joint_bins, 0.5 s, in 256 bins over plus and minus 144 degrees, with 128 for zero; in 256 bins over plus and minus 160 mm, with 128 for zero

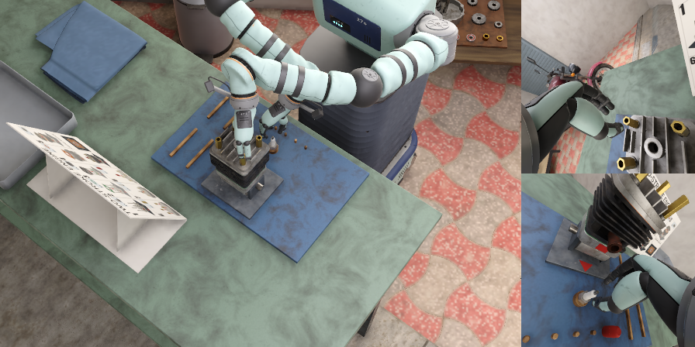R joints 122 31 -99 109 -137 107 -80, 472 -3 99, 0 0 -100, 87 -50 0, 17, tips 13 19 105, 12 60 106, 5 37 63. L joints 118 23 -66 53 114 -141 143, 638 37 283, 0 0 -100, -72 -69 0, 26, tips 13 -20 104, 17 -58 105, 3 -59 105. Torso joints 178. Base. Camera 1277 623 1719, -37 -31 -87, -62 79 -2

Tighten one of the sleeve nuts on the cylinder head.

128 128 128 128 128 128 128 53 128 128 128 128 128 128 128 128 128 128 127 128 126 128 128 128 83 128 128 128 128 128 128 128 128 128 128 128 128 128
